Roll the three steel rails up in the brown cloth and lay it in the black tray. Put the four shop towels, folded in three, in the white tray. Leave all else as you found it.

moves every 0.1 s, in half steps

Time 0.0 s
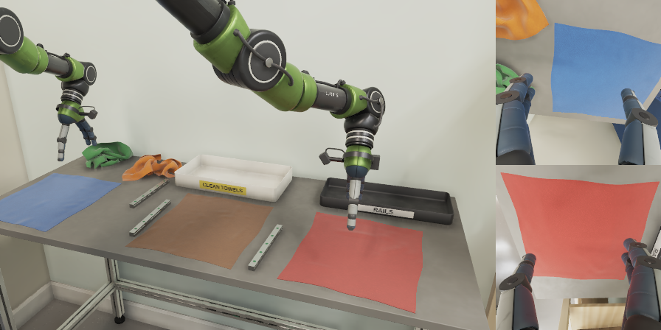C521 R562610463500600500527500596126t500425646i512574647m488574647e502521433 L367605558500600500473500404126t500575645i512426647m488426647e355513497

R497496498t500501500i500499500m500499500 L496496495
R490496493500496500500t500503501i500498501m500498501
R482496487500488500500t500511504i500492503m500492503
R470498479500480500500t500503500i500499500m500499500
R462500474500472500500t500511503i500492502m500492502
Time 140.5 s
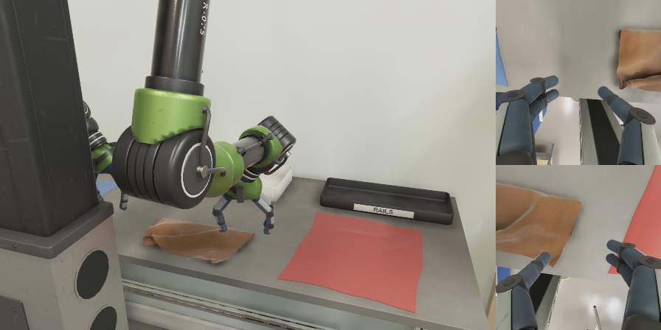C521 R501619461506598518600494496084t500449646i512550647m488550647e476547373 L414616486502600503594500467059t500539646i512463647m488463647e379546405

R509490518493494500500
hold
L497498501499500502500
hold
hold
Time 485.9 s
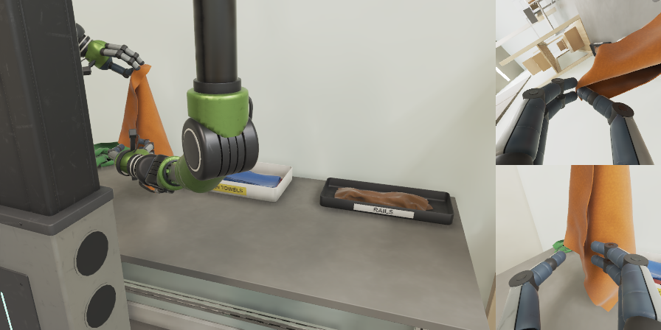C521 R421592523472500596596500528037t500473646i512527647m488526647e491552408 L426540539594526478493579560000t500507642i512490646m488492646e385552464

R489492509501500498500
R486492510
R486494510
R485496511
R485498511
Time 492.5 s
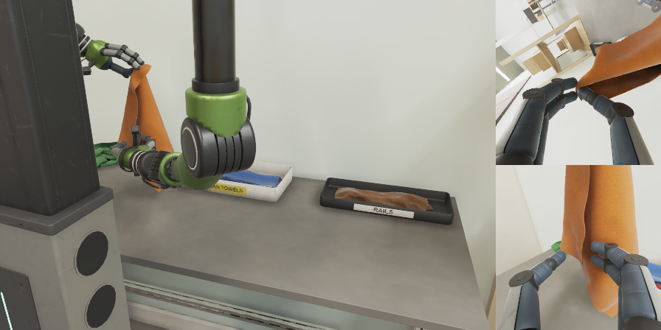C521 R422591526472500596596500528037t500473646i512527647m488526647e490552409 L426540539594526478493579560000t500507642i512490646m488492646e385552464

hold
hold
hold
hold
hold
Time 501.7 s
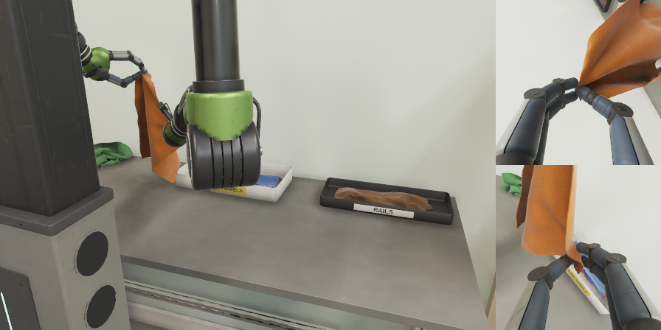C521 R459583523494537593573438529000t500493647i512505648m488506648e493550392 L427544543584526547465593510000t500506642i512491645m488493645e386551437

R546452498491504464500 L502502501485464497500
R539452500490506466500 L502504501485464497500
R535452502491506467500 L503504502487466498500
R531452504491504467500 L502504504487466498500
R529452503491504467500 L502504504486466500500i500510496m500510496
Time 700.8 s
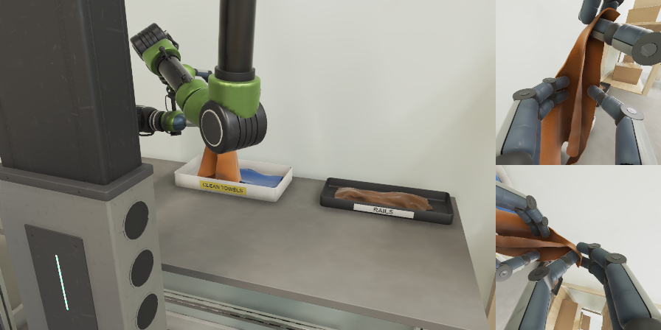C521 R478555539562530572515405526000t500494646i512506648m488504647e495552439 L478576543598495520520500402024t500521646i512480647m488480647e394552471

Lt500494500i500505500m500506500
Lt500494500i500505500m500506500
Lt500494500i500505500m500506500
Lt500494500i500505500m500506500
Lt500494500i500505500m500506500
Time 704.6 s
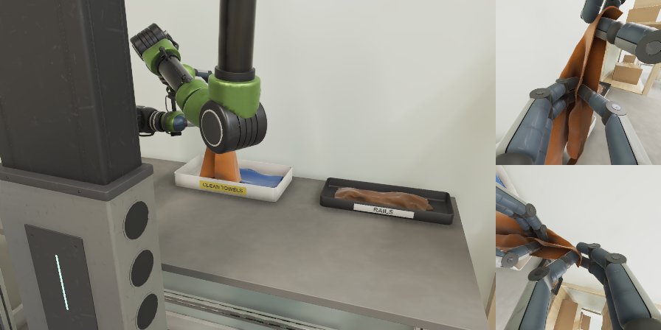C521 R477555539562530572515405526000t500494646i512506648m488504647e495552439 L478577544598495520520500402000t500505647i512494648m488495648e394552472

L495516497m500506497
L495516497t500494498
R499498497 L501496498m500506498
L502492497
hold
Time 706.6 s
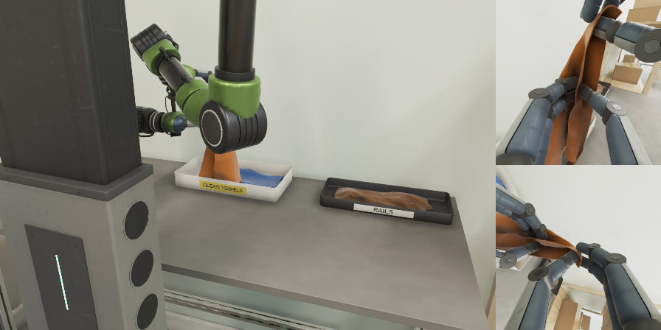C521 R477555539562530572515405526000t500494646i512506648m488504647e495552439 L478577543598495520520500402000t500506647i512493648m488495648e394552472

Lt500508499i500494499m500491499
L501498498t500509499i500493499m500491499
Lt500507500m500492500
Lm500496500
Lm500499500
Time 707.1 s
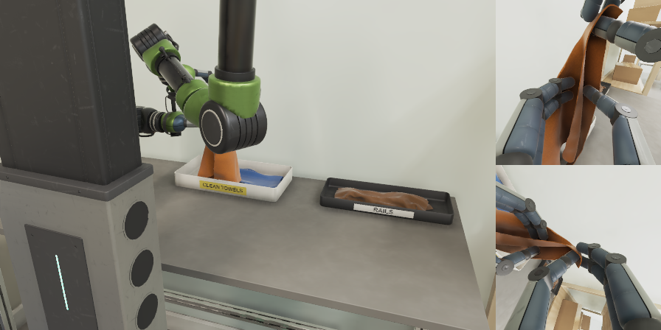C521 R477555539562530572515405526000t500494646i512506648m488504647e495552439 L478577544598495520520500402012t500515646i512486646m488486647e394552472

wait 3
L499498497
hold
L499500497
L499504497
L501508498
L502512497
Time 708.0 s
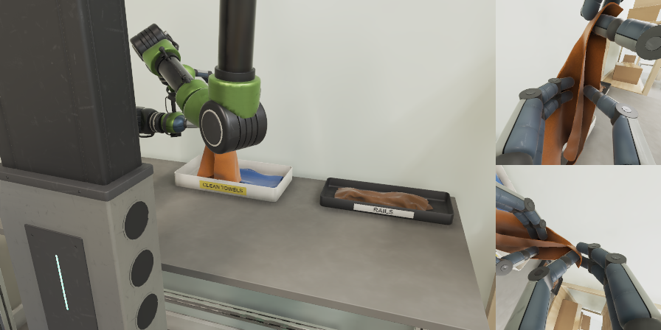C521 R477555539562530572515405526000t500494646i512506648m488504647e495552439 L478578544598495520520501402013t500516646i512486646m488485647e394552472

L504514498
L502514497
L502514497
L502514497
L502516497
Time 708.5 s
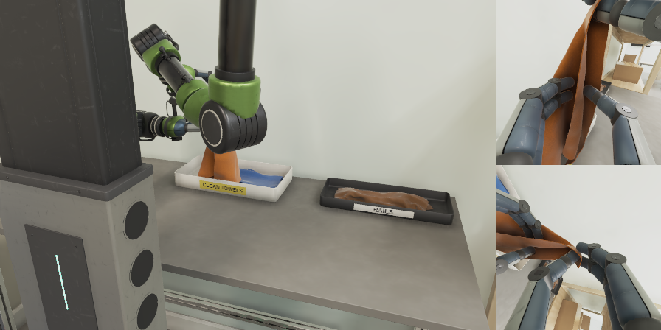C521 R477555539562530572515405526000t500494646i512506648m488504647e495552439 L478581543598495520520500402013t500516646i512486646m488485647e395552473

L504516498
L503514499
L503514499
L501514498
L502514497499498502500
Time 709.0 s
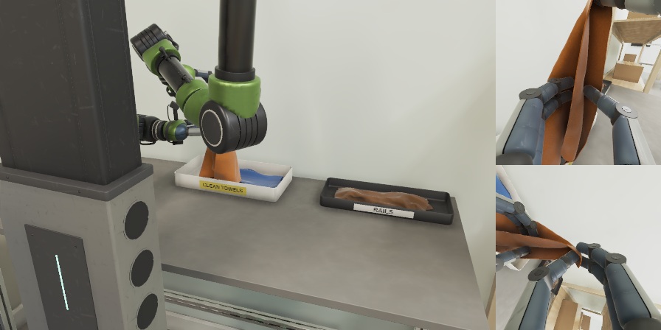C521 R477555539562530572515405526000t500494646i512506648m488504647e495552439 L479584544598495520520500402013t500516646i512486646m488485647e395552474

L502516497
L502516497
L502514497501498503500
L502514497501498503500
L502514497
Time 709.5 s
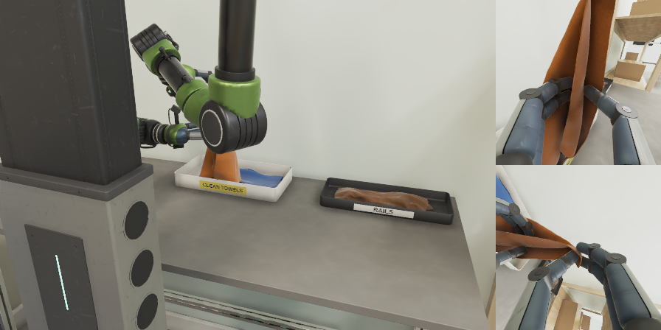C521 R477555539562530572515405526000t500494646i512506648m488504647e495552439 L479587543598497522522500402013t500516646i512486646m488485647e395552475

L502516497498498503500
L504514498
L504514498
L504514498501498503500
L501516498501498503500
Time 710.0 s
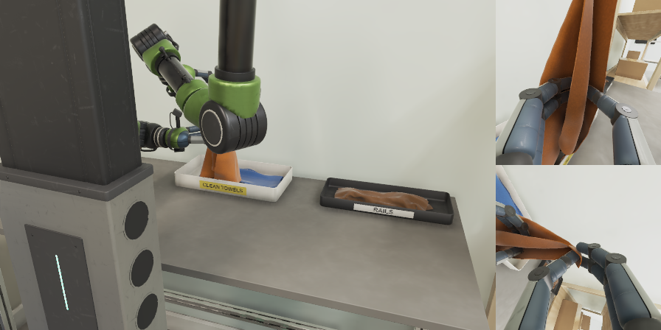C521 R477555539562530572515405526000t500494646i512506648m488504647e495552439 L480590543597498523523500403013t500516646i512486646m488485647e396552475

L501514498501496503500
L502514497
L502510497499498502500
hold
hold
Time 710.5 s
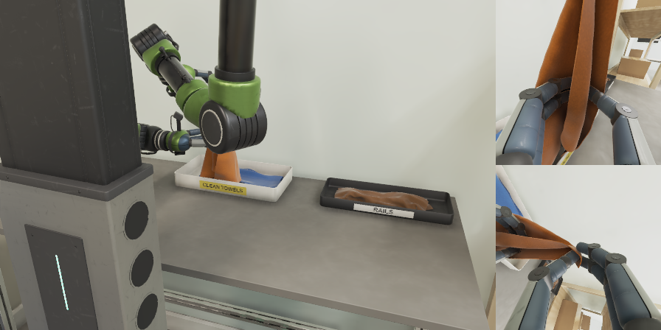C521 R477555539562530572515405526000t500494646i512506648m488504647e495552439 L480592543597499524524500403013t500516646i512486646m488485647e396552475

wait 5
L497502498
L495508497
L495512497
L495512497
L495512497
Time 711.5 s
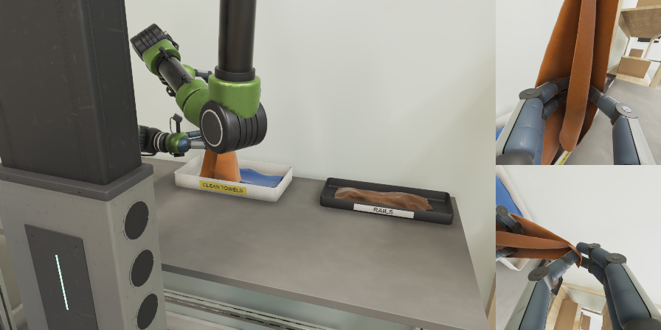C521 R477555539562530572515405526000t500494646i512506648m488504647e495552439 L479594543597500524524500403013t500516646i512486646m488485647e396552476

L492512497
L492514497
L492514497
L495514497
L495514497
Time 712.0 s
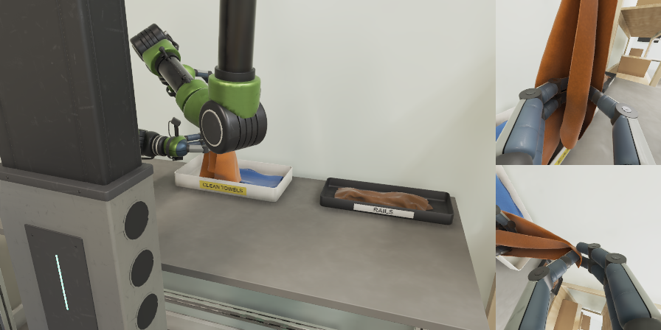C521 R477555539562530572515405526000t500494646i512506648m488504647e495552439 L478597543597500524524500403013t500516646i512486646m488485647e396552477

L495514497
L494514498
L494516498
L494514498
L497514498
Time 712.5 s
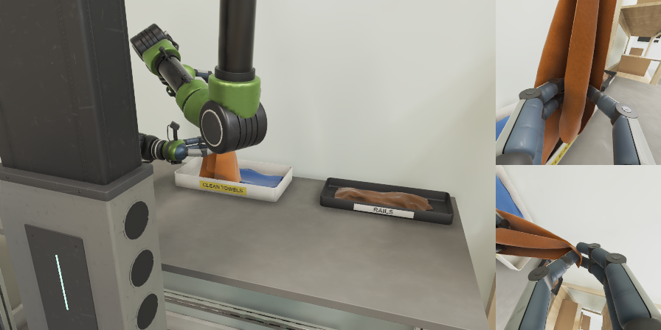C521 R477555539562530572515405526000t500494646i512506648m488504647e495552439 L477600543597499524524500403013t500516646i512486646m488485647e397552478

L497514498
L497514498
L496514499
L496514499
L496514499
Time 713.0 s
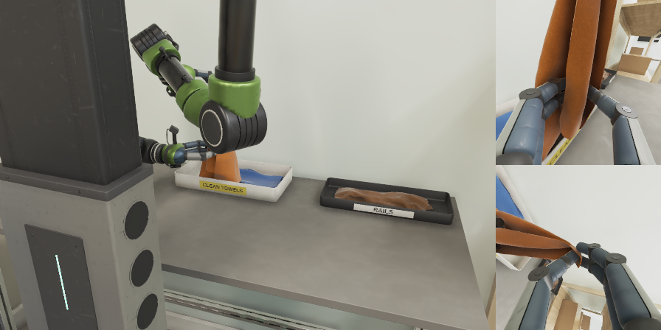C521 R477555539562530572515405526000t500494646i512506648m488504647e495552439 L476603543597499524524500403013t500516646i512486646m488485647e397552480

L497516498
L497516498
L497516498
L496514499
L496514499
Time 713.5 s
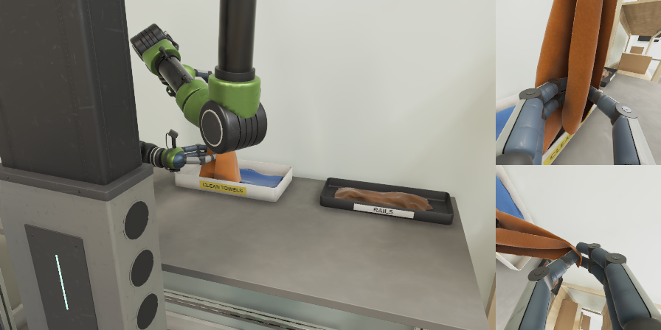C521 R477555539562530572515405526000t500494646i512506648m488504647e495552439 L476606543597499524524500403013t500516646i512486646m488485647e398552482

L496514499
L497514498
L497514498
L498514499
L498514499
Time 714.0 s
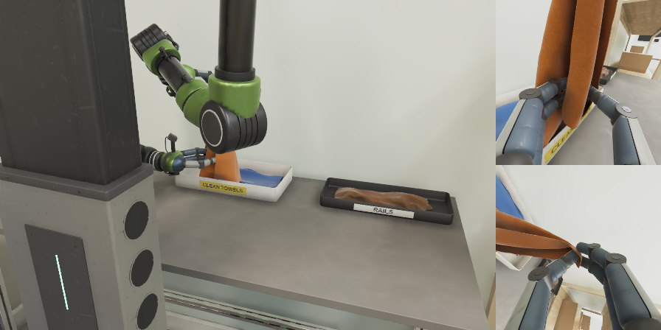C521 R477555539562530572515405526000t500494646i512506648m488504647e495552439 L475609543597500524524500403013t500516646i512486646m488485647e398552485

L498512499
hold
hold
L499502497
hold
hold
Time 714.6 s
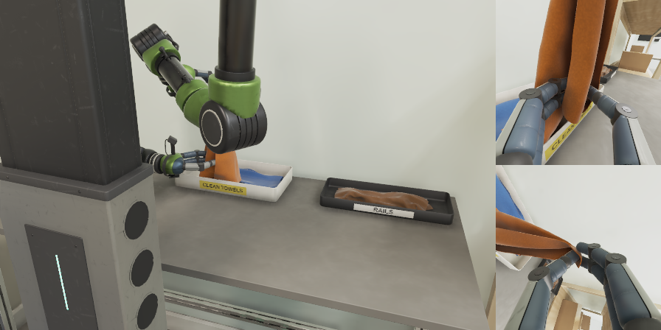C521 R477555539562530572515405526000t500494646i512506648m488504647e495552439 L475611543597500524524500403013t500516646i512486646m488485647e399552487

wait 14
L495498497
L491498496
L486496495
L485496494
L485496494
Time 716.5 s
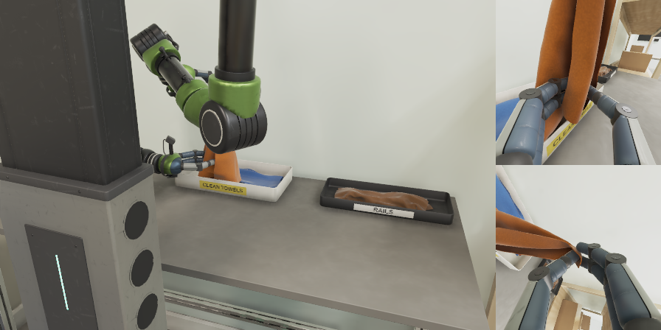C521 R477555539562530572515405526000t500494646i512506648m488504647e495552439 L473610543597500524524500403013t500516646i512486646m488485647e398552486

L485496494
L485496494
L485496494
L485496494
L485498494
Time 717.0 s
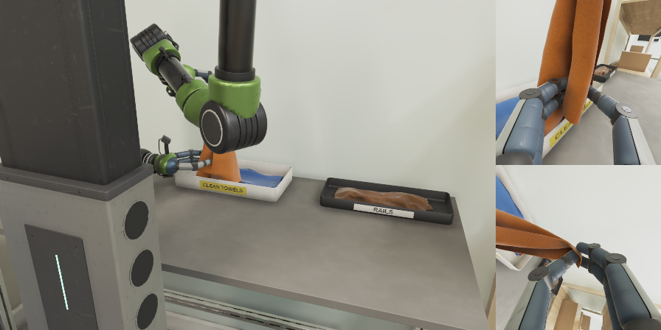C521 R477555539562530572515405526000t500494646i512506648m488504647e495552439 L470610542597500524524500403013t500516646i512486646m488485647e398552484

L485498494
L485496494
L486496495
L491496496
L495498497
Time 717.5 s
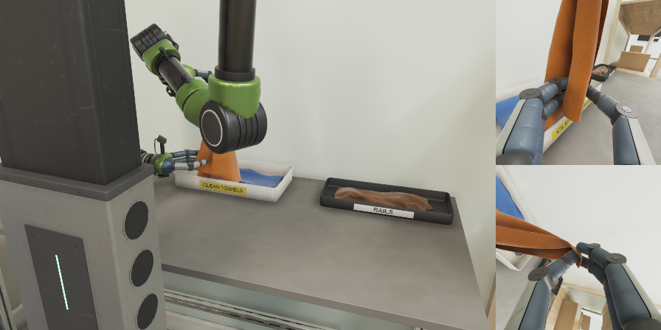C521 R477555539562530572515405526000t500494646i512506648m488504647e495552439 L467609542597500524524500403013t500516646i512486646m488485647e397552482

hold
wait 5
Lt500494500i500504500m500505500
hold
Lt500494500i500504500m500505500
Lt500494500i500505500m500506500
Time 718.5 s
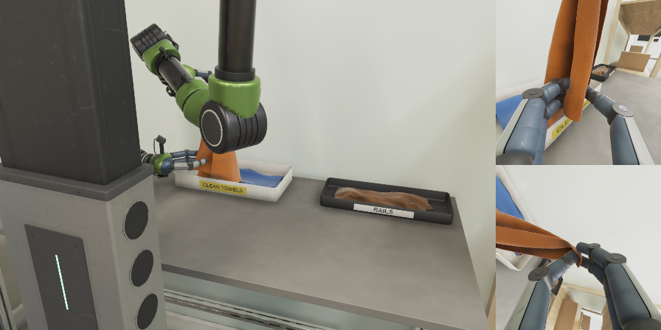C521 R477555539562530572515405526000t500494646i512506648m488504647e495552439 L467609542597500524524500403005t500511646i512488646m488489647e397552482

Lt500494500m500505500
Lt500494500i500505500m500506500
Lt500494499i500505500m500506499
Lt500497499i500506500m500508499
Li500507499
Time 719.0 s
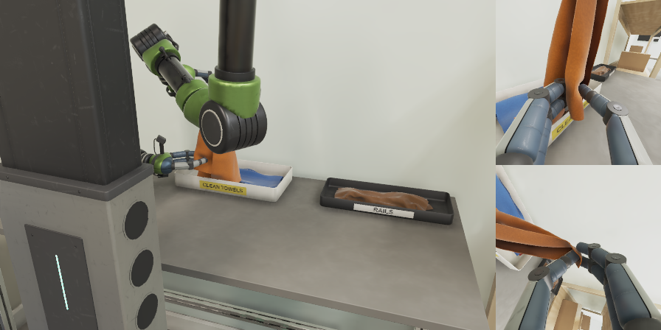C521 R477555539562530572515405526000t500494646i512506648m488504647e495552439 L467609542597500524524500403000t500507647i512493648m488494649e397552482

Lt500495498i500504498m500505498
Lt500488495i500508496m500509496
Lt500483491i500511494m500513493
Lt500480490i500514493m500516492
Lm500515492
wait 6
R505496496 L494494501504498505500
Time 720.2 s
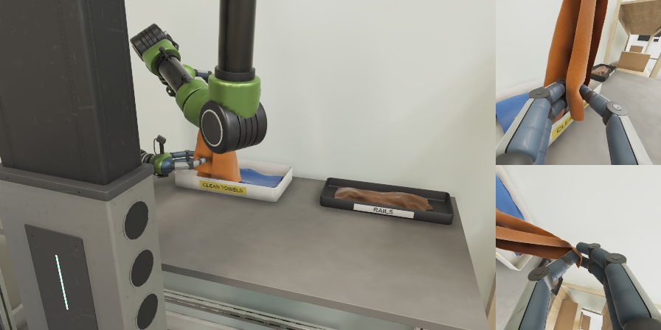C521 R477555539562530572515405526000t500494646i512506648m488504647e495552439 L467609542597500524524500403000t500505646i512494647m488495648e397552482

R508494496500498500500 L491490503508498510500
R511492495499496502500 L485484507511496515500
R513490495 L483482507513496516500
R516490494499496502500 L483478510515494517500
R518490495499496502500 L483476510516494519500
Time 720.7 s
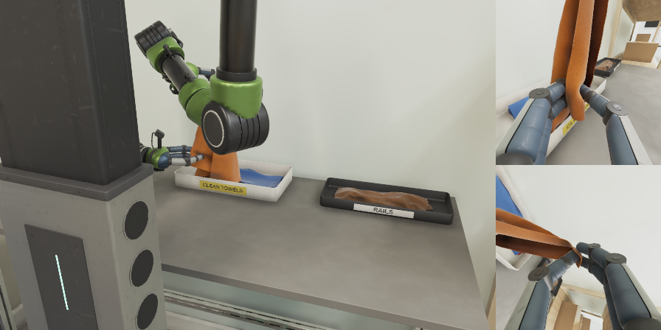C521 R480554538561531573515405527000t500494646i512506648m488504647e496552438 L464607543596507527526509404000t500505646i512494647m488495648e396552476

R519490496499494502500 L484474513515492520500
R521488498 L484472513517492521500
R523486499499494502500 L485468514517492521500
R523486499499494502500 L488468514518492523500
R526486498499494502500 L490464515520492524500
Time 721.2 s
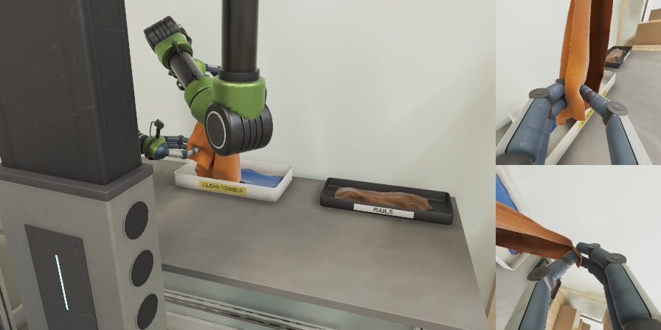C521 R484552539557532575515405529000t500494646i512506648m488504647e498552436 L461602547593518533528524407000t500505646i512494647m488495648e395552467

R527486499499494502500 L491462516520492524500
R530486502499494502500 L492460519521492526500
R534484504499494502500 L494458520521492526500
R535484505499494502500 L496456524521490526500
R537484506501494503500 L498454523521490526500
